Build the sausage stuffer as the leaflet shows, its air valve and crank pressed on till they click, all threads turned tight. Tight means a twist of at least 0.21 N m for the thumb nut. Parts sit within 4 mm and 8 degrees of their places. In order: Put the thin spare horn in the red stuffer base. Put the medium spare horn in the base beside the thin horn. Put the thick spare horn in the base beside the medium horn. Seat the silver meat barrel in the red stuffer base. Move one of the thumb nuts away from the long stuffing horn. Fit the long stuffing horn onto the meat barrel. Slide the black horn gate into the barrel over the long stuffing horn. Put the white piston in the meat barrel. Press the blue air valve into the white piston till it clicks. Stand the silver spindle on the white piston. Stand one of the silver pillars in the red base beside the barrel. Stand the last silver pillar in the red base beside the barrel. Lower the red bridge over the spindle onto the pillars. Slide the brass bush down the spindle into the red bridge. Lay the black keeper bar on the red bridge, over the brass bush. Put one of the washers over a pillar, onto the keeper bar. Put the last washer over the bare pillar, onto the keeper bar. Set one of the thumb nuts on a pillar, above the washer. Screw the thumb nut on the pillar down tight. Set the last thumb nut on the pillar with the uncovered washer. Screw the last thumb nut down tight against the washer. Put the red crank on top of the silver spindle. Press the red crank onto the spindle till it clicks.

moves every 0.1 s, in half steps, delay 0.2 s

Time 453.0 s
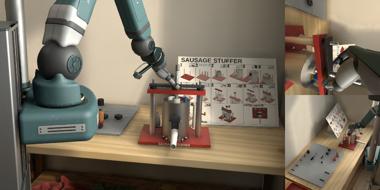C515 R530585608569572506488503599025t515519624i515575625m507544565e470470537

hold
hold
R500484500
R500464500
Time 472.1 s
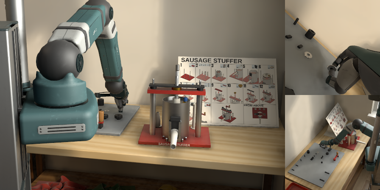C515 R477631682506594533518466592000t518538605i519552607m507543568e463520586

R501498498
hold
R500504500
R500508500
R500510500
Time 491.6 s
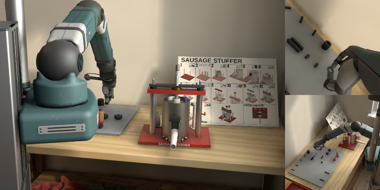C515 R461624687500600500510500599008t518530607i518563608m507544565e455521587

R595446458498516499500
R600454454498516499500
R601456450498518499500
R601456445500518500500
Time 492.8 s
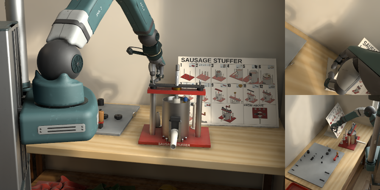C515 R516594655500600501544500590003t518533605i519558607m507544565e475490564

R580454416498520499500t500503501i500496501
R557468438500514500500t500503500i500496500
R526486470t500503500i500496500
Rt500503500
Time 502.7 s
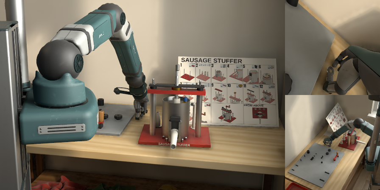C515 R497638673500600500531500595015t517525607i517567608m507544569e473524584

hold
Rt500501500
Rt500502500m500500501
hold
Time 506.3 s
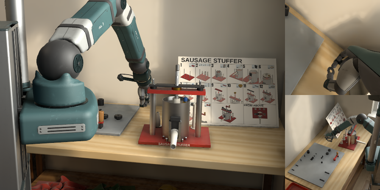C515 R502623669500600501534499594008t518530607i518562608m506544565e474511579

R574440437497516501500
R573440435497516501500
R569438431498516499500
R567438431500516500500
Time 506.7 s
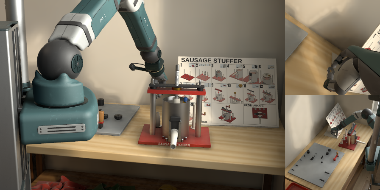C515 R516611657500600500544500590008t518530607i518562608m506544565e478499570

R566438430500516500500
R564438428498516499500
R561438425498516499500
R557438423498516499500
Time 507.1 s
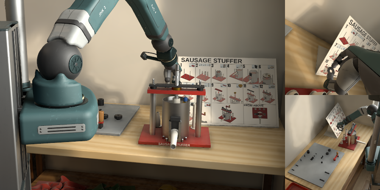C515 R531596642500600501555500583008t518530607i518562608m506544565e481489559

R556438421498516499500
R554436420498516499500
R550436419500516500500
R547436416500516500500
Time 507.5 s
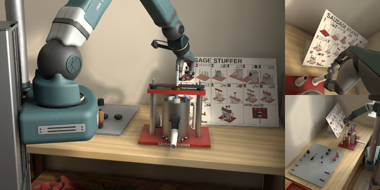C515 R542584626500600500564500577008t518530607i518562608m506544565e481480548

R544444417498516499500
R535482435497514501500
R524520455
R513536477500504500500
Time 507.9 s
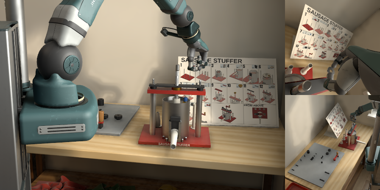C515 R550573612500600501572499570008t518530607i518562608m506544565e478473536

R507528492
R501514496500500500500
hold
hold
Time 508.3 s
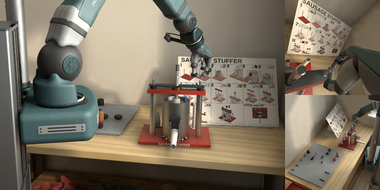C515 R553578606500600500574500567008t518530607i518562608m506544565e480474536

R501510498
R501518498
R503516499
hold
hold
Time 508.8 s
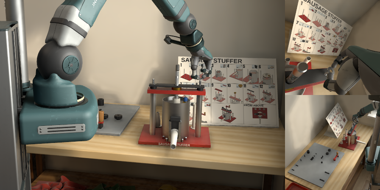C515 R553580606500600500574500567008t518530607i518562608m506544565e481474536

hold
R498500499
R496498499
hold
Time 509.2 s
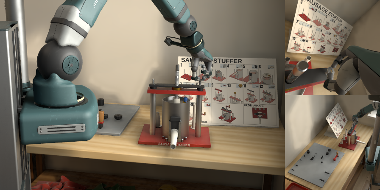C515 R553580606500600500574500567008t518530607i518562608m506544565e481475537

hold
hold
R500502500
R500504500
R498506499
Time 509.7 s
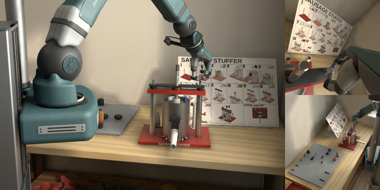C515 R553580606500600500574500567008t518530607i518562608m506544565e481474536

hold
R500502500
hold
hold
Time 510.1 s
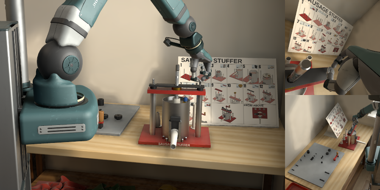C515 R552581606500600500574500567008t518530607i518562608m506544565e481475537

R500508500
R500518500
R501524498
R501520498
R500512500
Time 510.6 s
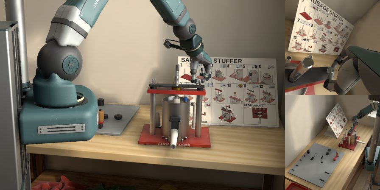C515 R552583606500600500574500567008t518530607i518562608m506544565e482475537

hold
R498502499
hold
Rt500502499i500496498
Rt500501500i500499500
Rt500499500i500501500
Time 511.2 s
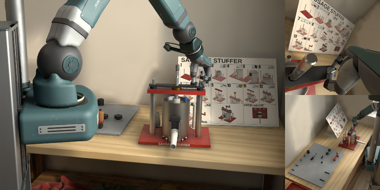C515 R552585606500600500574500567008t518530607i518562608m506544565e483476538

Rt500496500i500503500
Rt500494501i500506500
Rt499491500i499512500m500499504
Rt498490500i498512499m500500506
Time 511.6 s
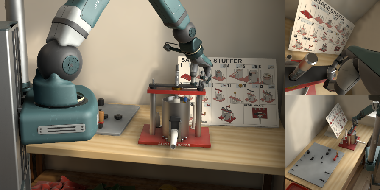C515 R552585606500600500574500567010t518529607i518563608m506544565e483476538

Rt499491499i498510499m500500506
Rt499495499m500500506
Ri500499500
Rt500503500i500496501
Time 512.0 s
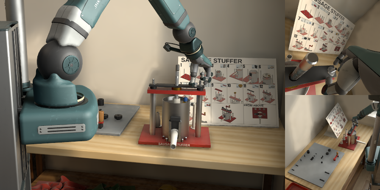C515 R552586606500600500574500567026t516518607i516576607m506544570e483476538

Rt501504500m500500501
hold
Ri500499500
Rt500501500
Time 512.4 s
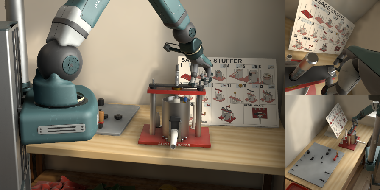C515 R552586606500600500574500567025t516519607i516574608m506544574e483476538

Rt499499500i500499500
Rt500502499i501495498m500500499
Rt500506498i501492497m500500497
Rt500501500i500501500m500500501
R500498500t500498500
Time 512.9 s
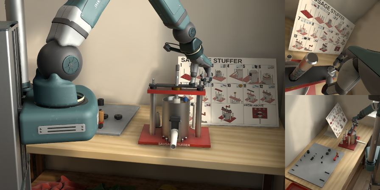C515 R552586606500600500574500567021t516521606i517571607m506544573e483476538

R500488500t500497501m500500502
R500480500
R501482498
hold
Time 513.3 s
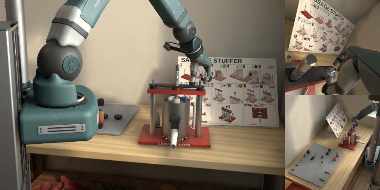C515 R552584606500600500574500567022t517521606i517573608m506544574e483476538

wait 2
Rt500499501i500501502
Rt501495508i499507510
Rt501484516i498520516
Rt501475516i499526514
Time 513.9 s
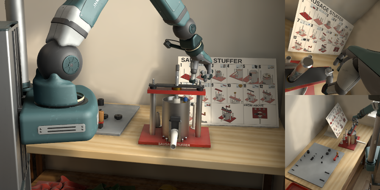C515 R552583606500600500574500567022t517521607i517573608m506544574e482475537

Rt497473509i500520507
Rt499481502i501509501
Rt498491499i500505499
hold
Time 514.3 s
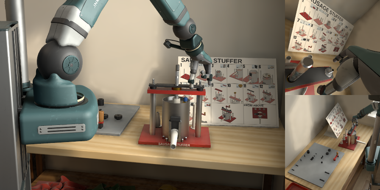C515 R552583606500600500574500567060t517497624i515601625m506544574e482475537

Rt499499500i500503499
R500484500t499512501i500487501
R500458500t500512501i500487501
R496428505t500513501i500487500
R490406512500498500500t500508501i500490500
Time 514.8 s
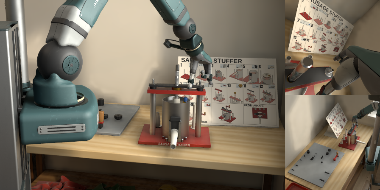C515 R552582606500600500574500567068t515489623i515601625m506544574e482475537

R477400526500494500500t500504499i500488500
R462406543500488500500t500503498i500495500
R446426559500484500500t500507499i500496500
R432448571500480500500t500510500i500497500
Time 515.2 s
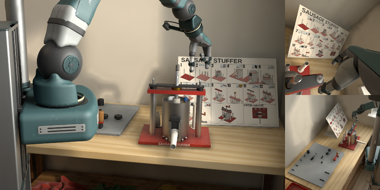C515 R550565608500600500573500568045t515504625i515584626m506544574e475470532

R419470578499478502500t500501500
R413486580499478502500t500508500i501487499m500500498
R409496577500478500500t500503500i500499500m500500499
R404500573500478500500i500502500m500500501
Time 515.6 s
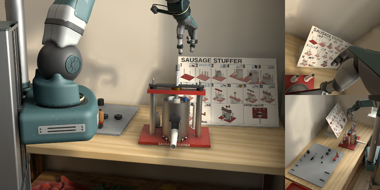C515 R538553621500600500563500577035t515511625i515579626m506544574e470469533

R401500570502478501500t500501500m500500501
R398502565502478501500
R396502560500478500500
R392500557500478500500
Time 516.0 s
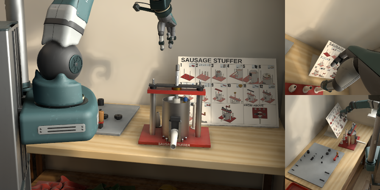C515 R520552636500600500551500586031t515514625i515577625m506544574e466470538

R392500552500478500500
R388500549502478501500
R388502543502478501500
R385506540499478502500
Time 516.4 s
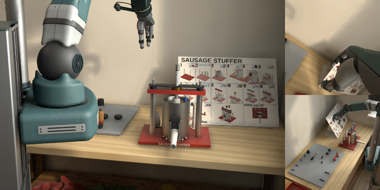C515 R499552647500600500536500593031t515515625i515578625m506544574e461470542

R387516534499480502500
R391532529499480502500
R401554522502482501500
R419578517502486501500
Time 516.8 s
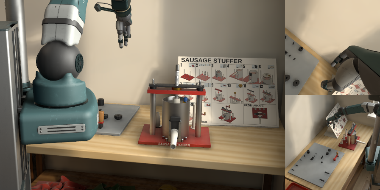C515 R480553655500600499523500597031t515515625i515578625m506544574e456472546

R442594511502490501500
R465608506500494500500
R483612501
R492616498
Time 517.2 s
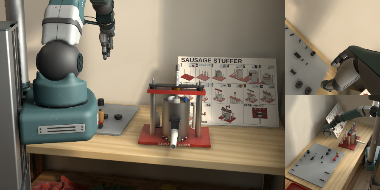C515 R461568660500600500511500599031t515515625i515578625m506544574e453475552

R496614499
R498616499
R500614500
R500614500
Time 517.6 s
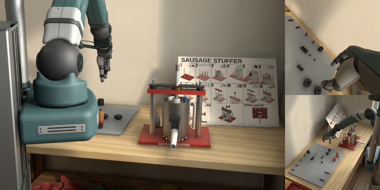C515 R459592660500600500510500600031t515515625i515578625m506544574e453483563

R500600500
R501580498
R501552498
R501524498
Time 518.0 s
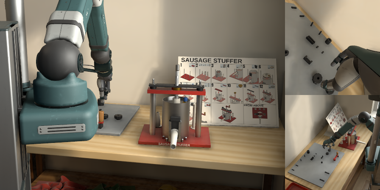C515 R459612660500600500510500599031t515515625i515578625m506544574e454495574

hold
R500498500500500500500
R500498500
hold
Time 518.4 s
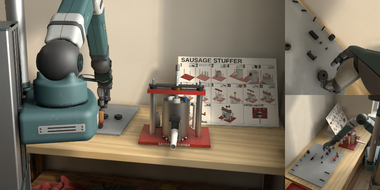C515 R459621660500600500510500599031t515515625i515578625m506544574e455499577

R500510500
R500528500
R498540499
R498540499
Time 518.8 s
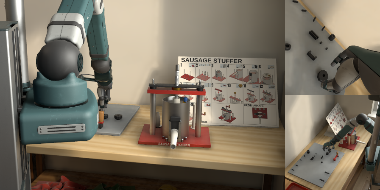C515 R459622660500600500510500599031t515515625i515578625m506544574e455500577

R500526500
R501512498
hold
hold
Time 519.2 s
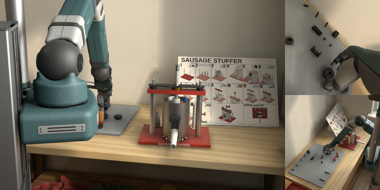C515 R459629660500600500510500600031t515515625i515578625m506544574e455505580

Rt500506500i500495500
hold
Rt500506500i500495500
Rt500505500i500495500
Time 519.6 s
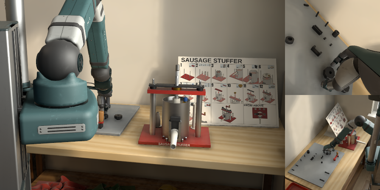C515 R459630660500600500510500600027t515517625i515576625m506544574e455505580

Rt500505500i500495500
Rt500505500i500495500
R500500500t500505500i500495500
Rt500502500i500495500
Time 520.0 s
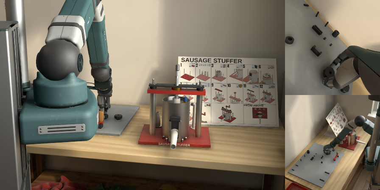C515 R459630660500600500510500600019t515523625i515571626m506544574e455505580

Rt500504499i500496499
Rt501510497i501491497m500500497
Rt501516495i502485495
Rt501516496m500500497
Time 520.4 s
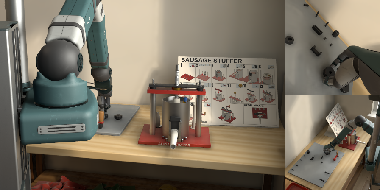C515 R459630660500600500510500600016t515525625i515568626m506544574e455505580

Ri502485496m500500497
Rm500500497
Rm500500497
Rm500500497
hold
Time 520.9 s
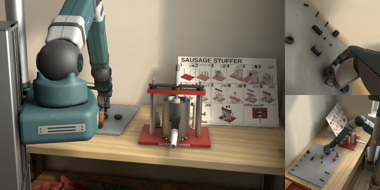C515 R459630660500600500510500600014t516526624i515567625m506544569e455505580

R500496500m500500497
R500474500
R505450497m500500497
R521426488500504500500
R541416475500508500500
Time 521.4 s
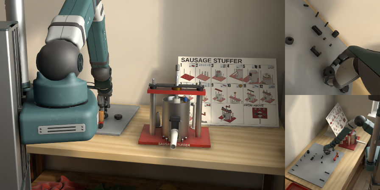C515 R459628660500600500510500600014t516526624i515567625m506544565e455504579

R560418462500512500500m500501499
R573424454500514500500
R577430446498516499500
R578430445498516499500
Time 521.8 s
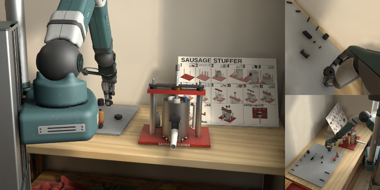C515 R466612655500600501515499599014t516526624i515567625m506544563e457492571

R577430442498518499500
R575430440500518500500
R571430438500518500500
R568428435498516499500
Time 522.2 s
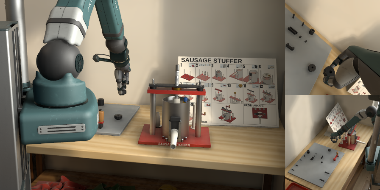C515 R479600646500600500525500597014t516526624i515567625m506545563e461480558

R567426433498516499500
R566426430498518499500
R562426429498518499500
R560428428498518499500
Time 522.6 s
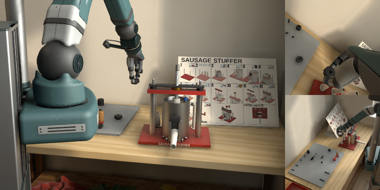C515 R492585633500600501536499593014t516526624i515567625m506545563e462471543

R557438423498518499500
R552456426498518499500
R535496448498512499500
R518530476
